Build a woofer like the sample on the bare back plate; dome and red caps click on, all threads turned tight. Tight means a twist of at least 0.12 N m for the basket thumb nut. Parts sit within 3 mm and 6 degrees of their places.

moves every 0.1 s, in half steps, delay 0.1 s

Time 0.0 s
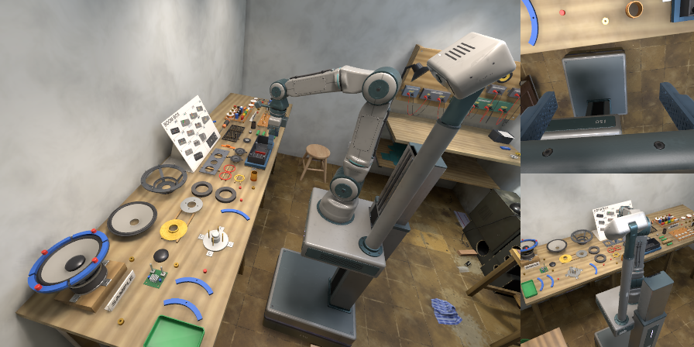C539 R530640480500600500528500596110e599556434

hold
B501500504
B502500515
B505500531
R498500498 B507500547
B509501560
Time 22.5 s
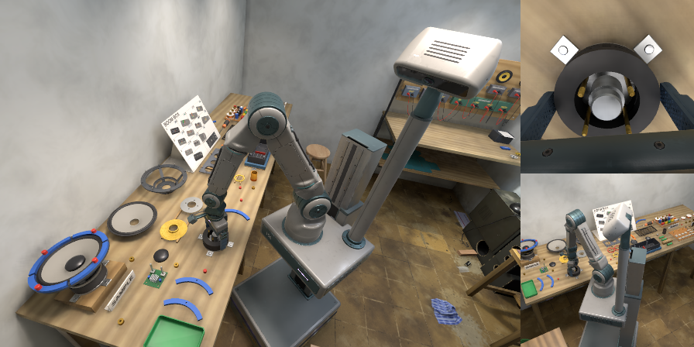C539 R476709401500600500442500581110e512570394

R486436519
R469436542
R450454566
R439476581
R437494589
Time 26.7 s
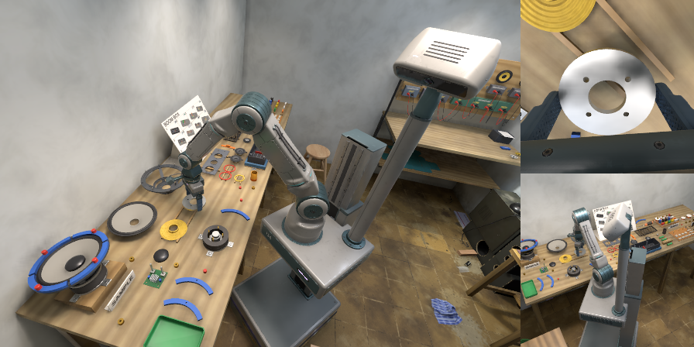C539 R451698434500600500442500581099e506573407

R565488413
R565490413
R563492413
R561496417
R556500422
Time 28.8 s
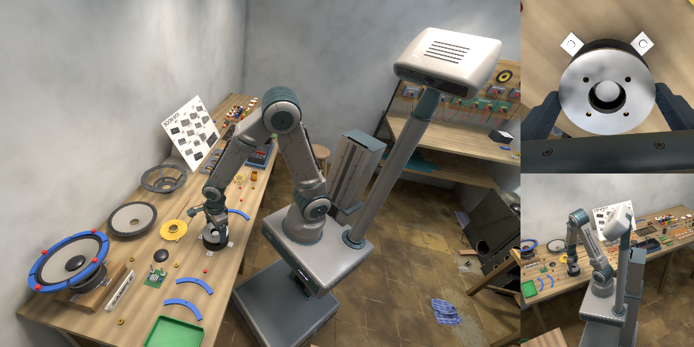C539 R476701401500600500442500581099e519566394

R500508500
R500508500500502500500
R500508500
R500508500
R500508500
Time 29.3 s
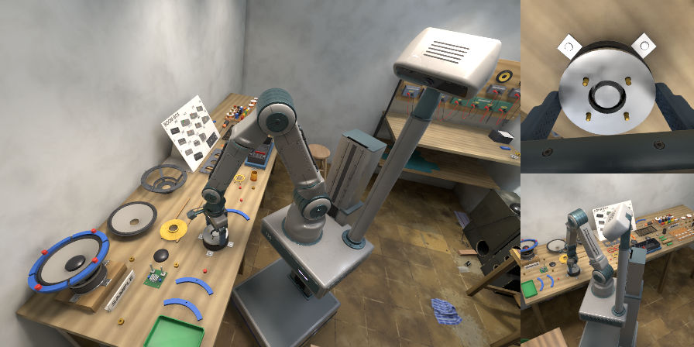C539 R476704400500600500442500582099e516568394

R500506500
hold
hold
hold
R500498500
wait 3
R500500500500500500511
hold
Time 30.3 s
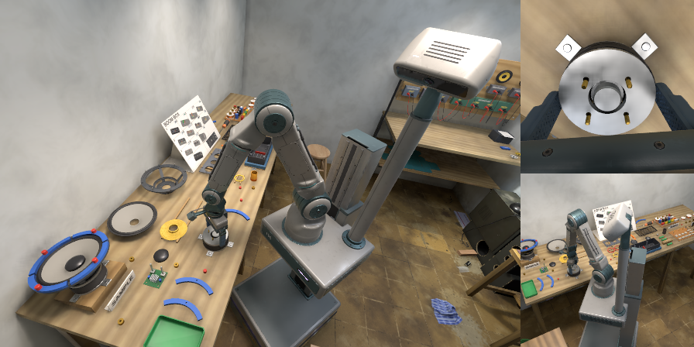C539 R476705400500600500442500582099e515568394

hold
hold
R500498500
R496478506
R491454511
R471444532500492500500
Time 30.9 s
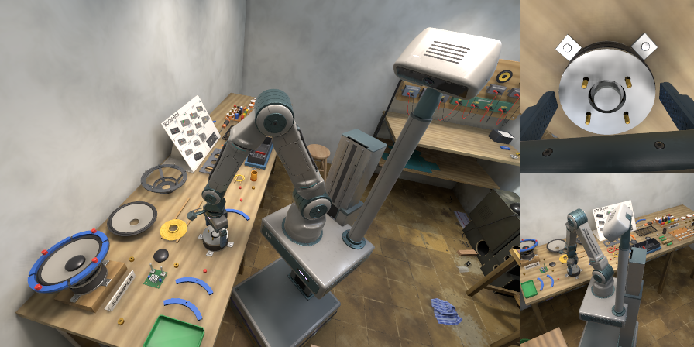C539 R475702401500600500442500582110e519566395

R449454556500482500460
R430470575500478500460
R425482580500478500460
R423488580500478500486
R423490582500478500500
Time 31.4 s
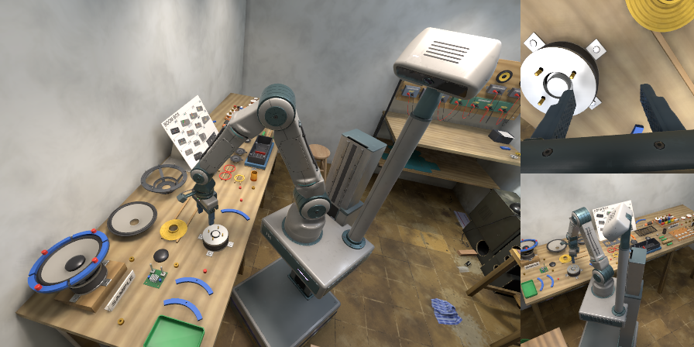C539 R461693416500600500431500572060e514568403

R423490582500478500500
R423490580502478502500
R423490580502476502500
R423492582500476502500
R423492582500478500500
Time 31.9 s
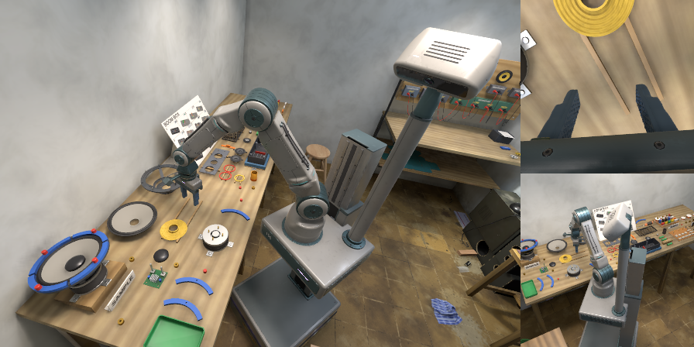C539 R442691437500600500417500556060e503576413

R423496582500480500500
R423498580500478500500
R425500582500478502500
R425500582500478502500
R423500580500478502500
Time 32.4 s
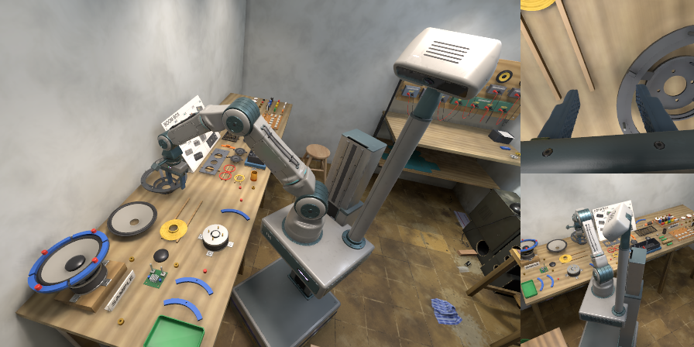C539 R423690458501600500408501540060e491591426

R425500578502478502500
R430500577502480502500
R445510558500486502500
R465522537
R483520517
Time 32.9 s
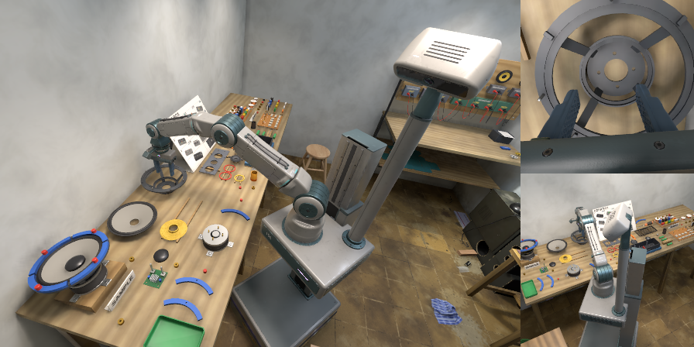C539 R406691475501600499403501524060e482611438

R494508505502500502500
hold
hold
R500500500500500500500
R500500500
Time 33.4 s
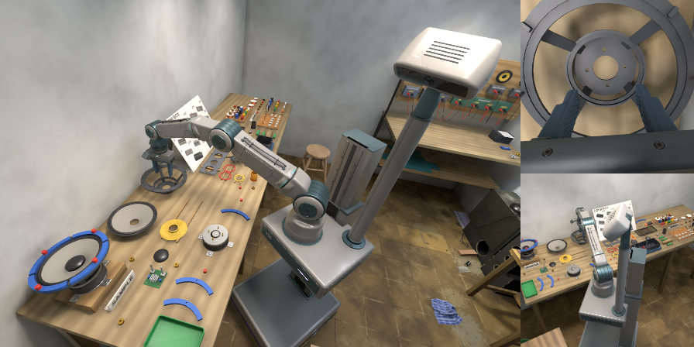C539 R405693476500600500403500524060e481613438

hold
R500510498
R500536496
R500564494
R502574494
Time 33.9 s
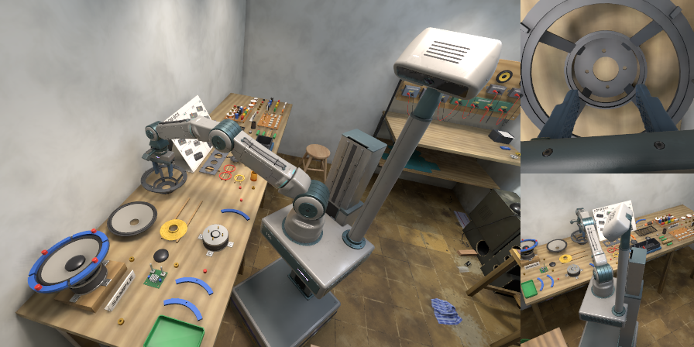C539 R405698476500600500403500524060e480615438

R502570496e486530497
R500556498
R500542500
R500520500
R502506500500498500530
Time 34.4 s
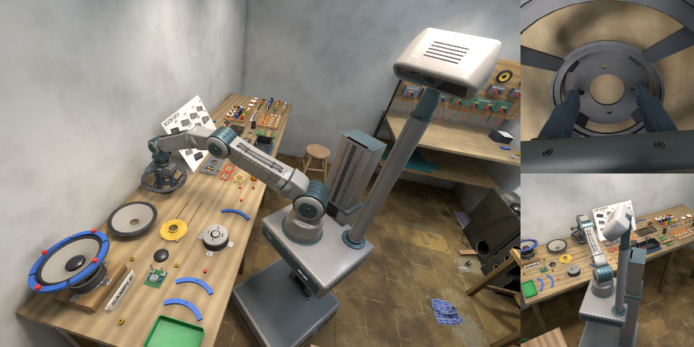C539 R405712475500600500403500524060e478621438

R500500498500496500500
R500500500500494500500
R500500500500492500500
R500500500500492500500
hold
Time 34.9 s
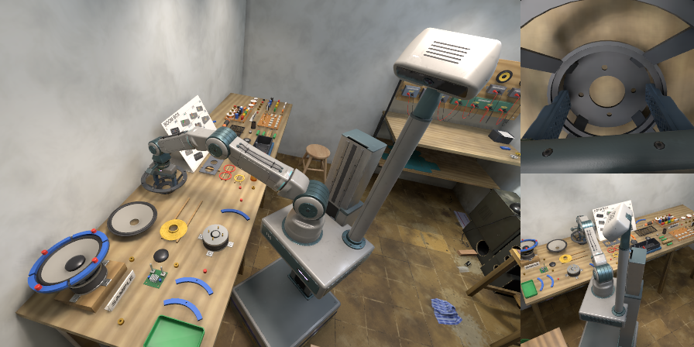C539 R405713475500600500402500520080e478621439

hold
hold
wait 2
R502470498
R506442495
R520418476
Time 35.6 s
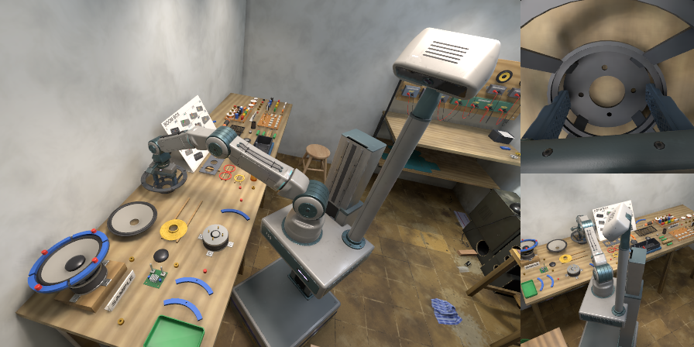C539 R406708475500600500402500518080e479618438

R542424455
R559444435
R572468426500502500500
R577486418
R579490418500502498500
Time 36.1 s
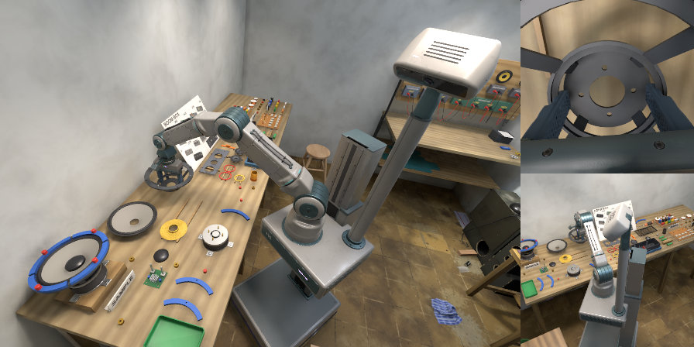C539 R420697460499600500402499519081e490593428

R579490416
R579490418
R577490418500502500500
R577490418
R579490418e548452452
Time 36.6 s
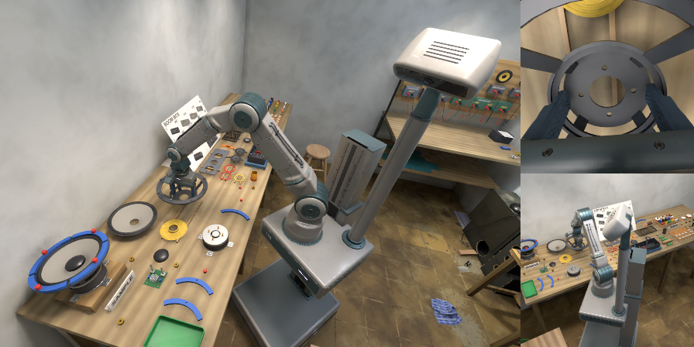C539 R440695439499600501402499521081e502578417

R579492418
R577494418500502498500
R577496418
R579496420
R579496420
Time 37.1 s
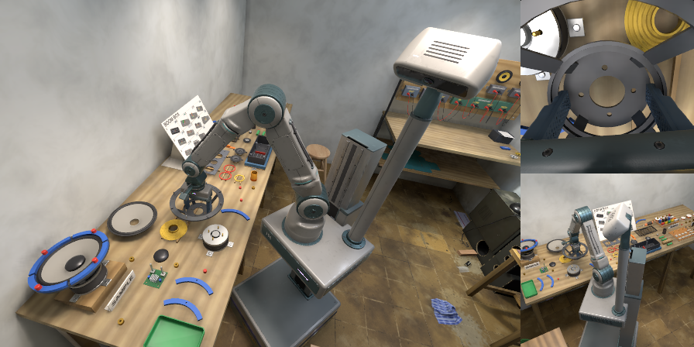C539 R459694418500600501402500522081e515568406

R575498422498502500500
R570502425
R557506440
R542510457
R522508478
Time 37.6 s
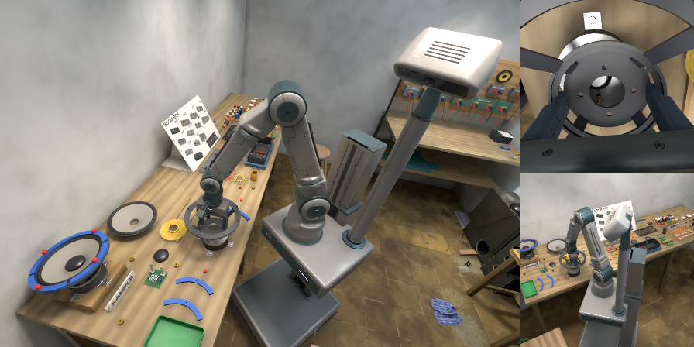C539 R475695402500600500403499523081e524563400

hold
hold
R498498500
hold
hold
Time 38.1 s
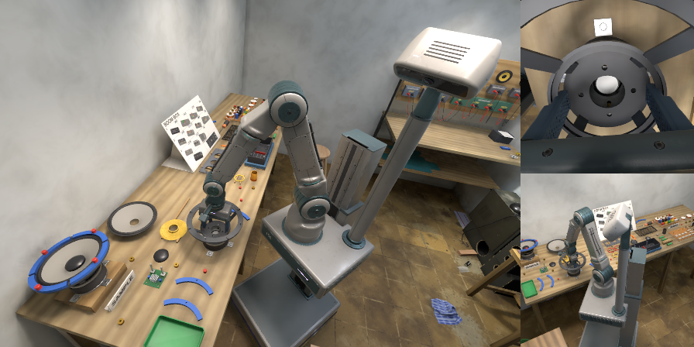C539 R476696401500600500403500523081e524563400

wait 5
R502502500500502500500
R502506500
R502508500500502500500
R500508500
R500510500
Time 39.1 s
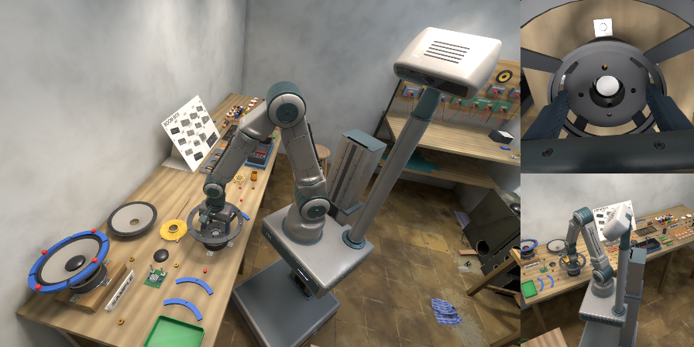C539 R476698401500600500403500524081e522564399

R500510500
R500510500
R500508500
R500510500
R500510500
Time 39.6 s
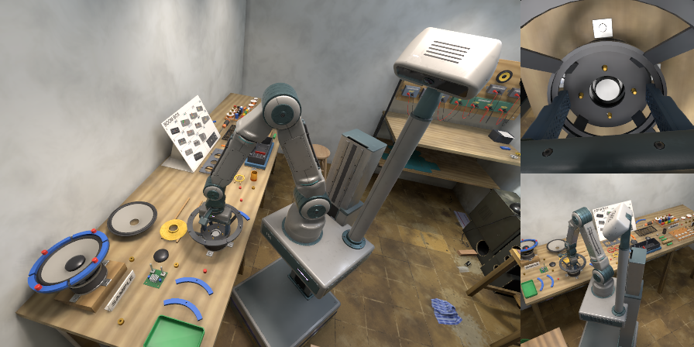C539 R476701401500600500403500524081e519565399

hold
hold
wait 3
R500500500500500500490
hold
hold
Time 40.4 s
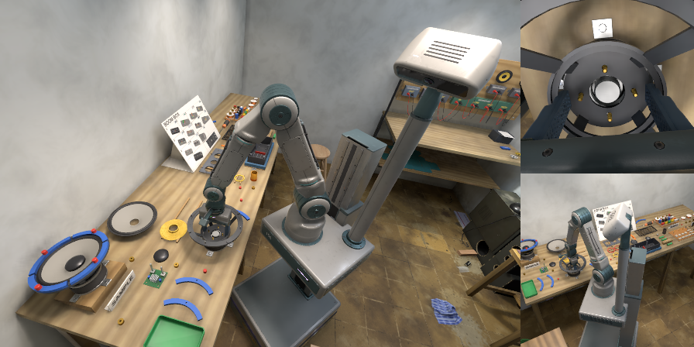C539 R476702401500600500403500524071e519566399

hold
R500488500
R500460500
R498430498
R493408493
R480406480500504498460
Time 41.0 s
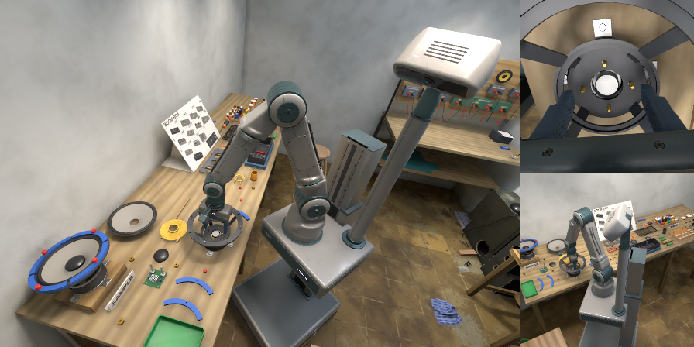C539 R476692400500600500403500524071e529561400

R455426458500508498500
R433456438500510500500
R418482427500512500500
R414496425500514500500
R416506425500514500500
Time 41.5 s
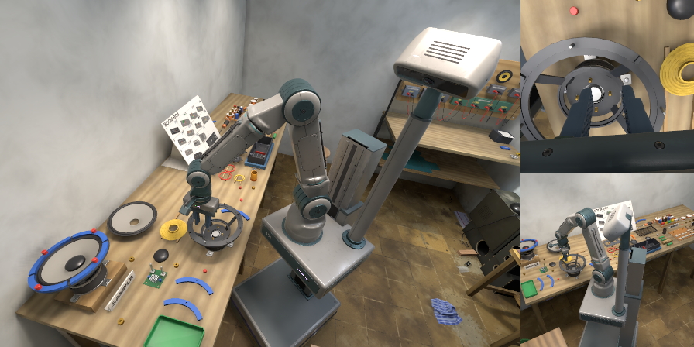C539 R462678388500600500405500532031e526563395

R422522427500512500500
R433548438500510500500
R448574454500508500500
R468592473
R485594487498502502500
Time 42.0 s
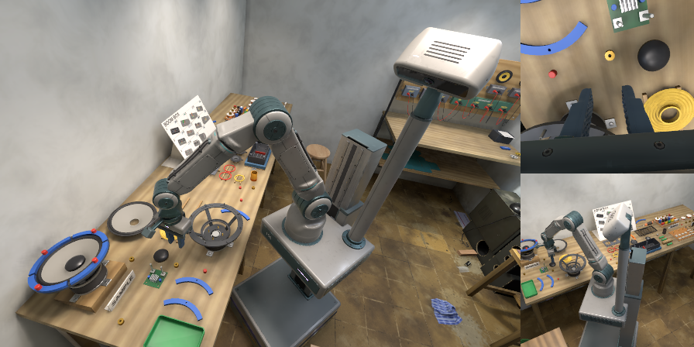C539 R445689373501600501408501540031e507574386

R496580496
R500556500
R500528502
hold
hold
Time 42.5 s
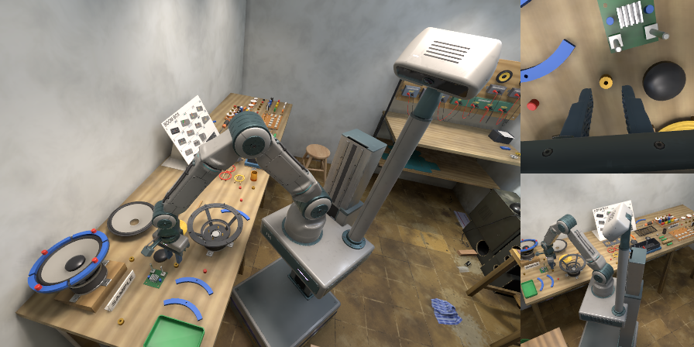C539 R444704372500600500409500541031e501580384

hold
R502524498
R504548498
R504556498
R502542500
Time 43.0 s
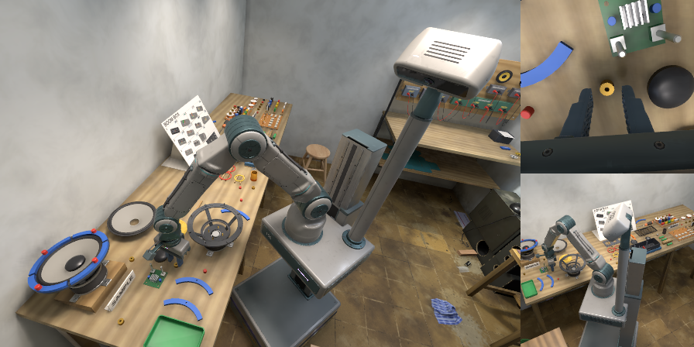C539 R444712371500600500409500541031e497584383

R502524500
hold
hold
R500500498500500500469
hold
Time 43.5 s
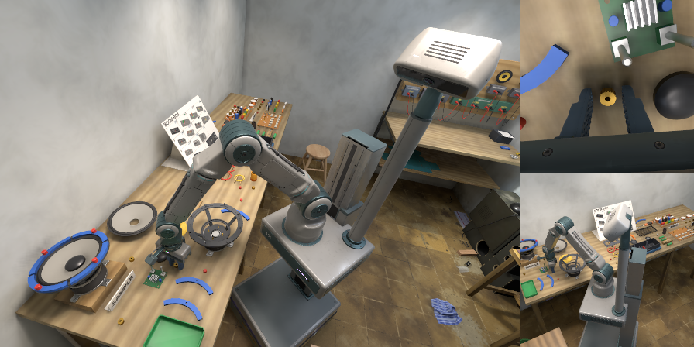C539 R444715371500600500409500541015e495585383

hold
hold
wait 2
R500468502
R500434502e538464501
R504400506500494500500e555448509
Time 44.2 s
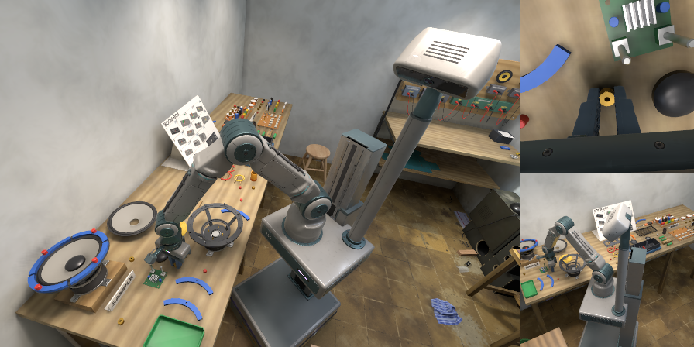C539 R444709372500600500409500541014e499582383

R511392511502484500500e562444521
R522390528502454500500e569440544
R533400543500424500500e570444556
R542426554500404498500
R544454554500398498500
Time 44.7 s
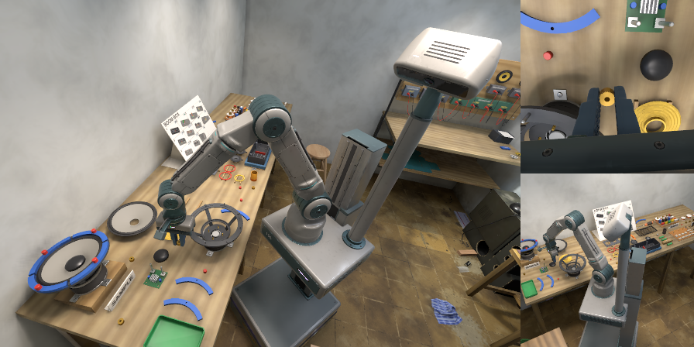C539 R450684379500600500400500495014e516568393

R544476554500394498500
R542488554500392500500
R544496556500392500500
R544500556500392500500
R542506552500390500500
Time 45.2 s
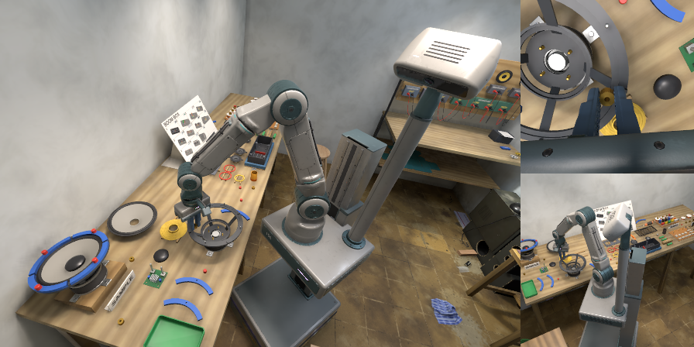C539 R462681393500600500444500417014e525563404

R538518545500394500500
R533540539500418500500
R527560534500448500500e475512532
R516568521500474500500e459520537
R507560511e455524534
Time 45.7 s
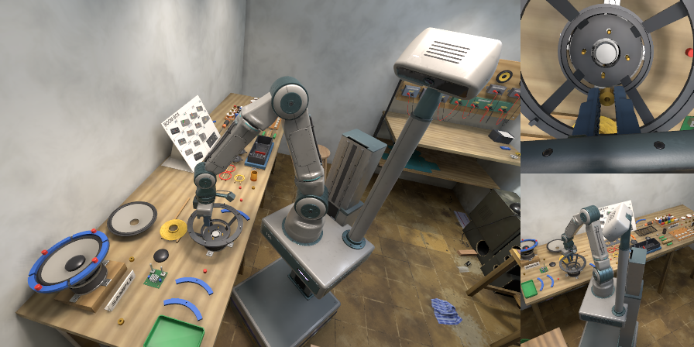C539 R469691402500600500502500400014e523564412

R502538500500498500500e468516520
hold
hold
hold
hold
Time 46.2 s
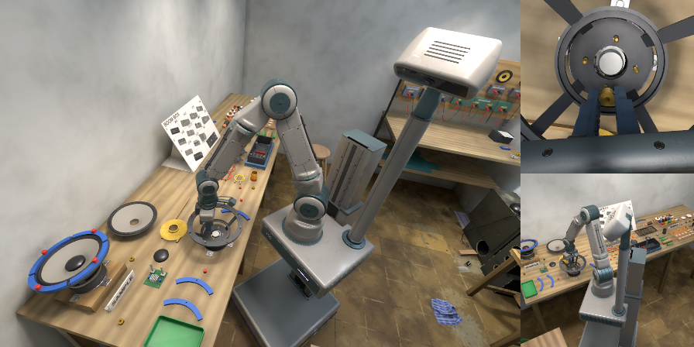C539 R470696402500600500503500400014e519566414

R498502502
R498506502
R496510502
R498512500
R498512500e489508511
R500512500e491508515
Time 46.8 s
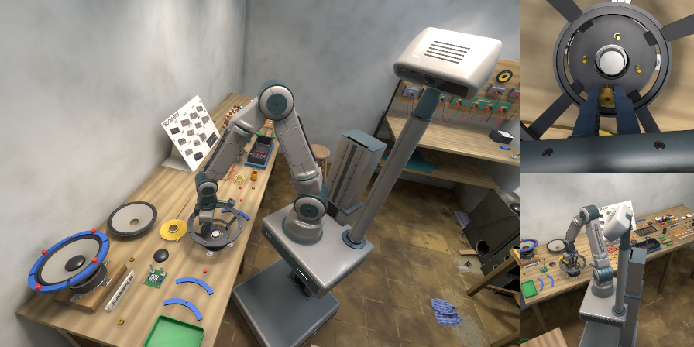C539 R469699402500600500503500400014e517567415

R500510502e491508515
R500510500e491506511
R500510500e491506509
R500512500e491506509
R500508500
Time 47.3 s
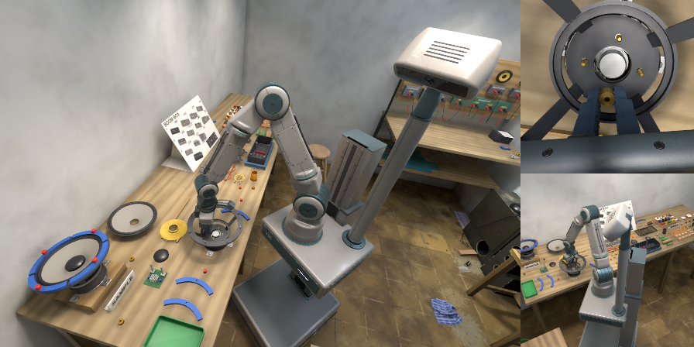C539 R469701403500600500503500400014e514569418

hold
hold
R500502502500544500500
R500502502500588500500
R500502502500612500500
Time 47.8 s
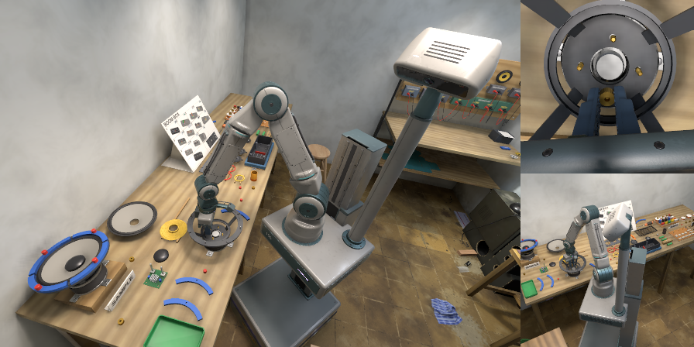C539 R469702403500600500475500403014e514569416

R500502502500614500500
R500502502500614500500
R500502502500614500500
R502502502500614500500
R502502502500614500500
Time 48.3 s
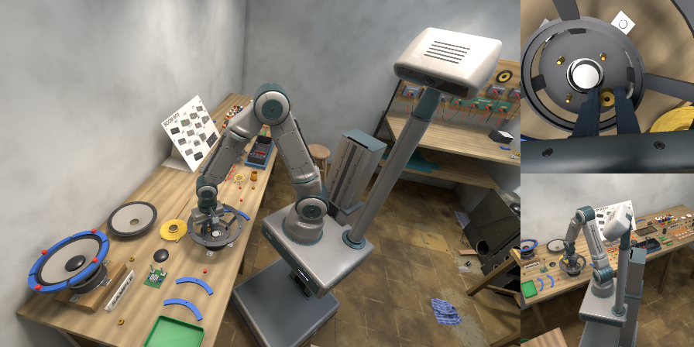C539 R469702403500600500406500466014e514568408

R502502502500614500500
R502502502500614500500
R502502502500614500500
R502502502500614500500
R502502500500614500500
